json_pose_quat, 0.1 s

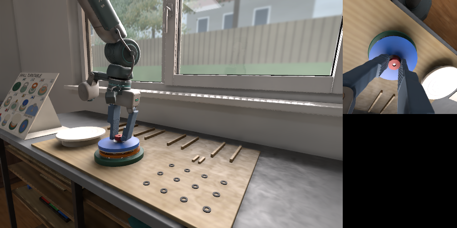R 469 -86 75, 1 13 -99, 0 99 13, 27. Camera 14 -411 251, 94 30 -19, 31 -95 3
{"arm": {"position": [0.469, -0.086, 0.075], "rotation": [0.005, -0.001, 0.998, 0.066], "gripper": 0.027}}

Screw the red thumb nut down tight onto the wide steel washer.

{"arm": {"position": [0.474, -0.085, 0.075], "rotation": [0.020, 0.249, 0.966, 0.063], "gripper": 0.016}}
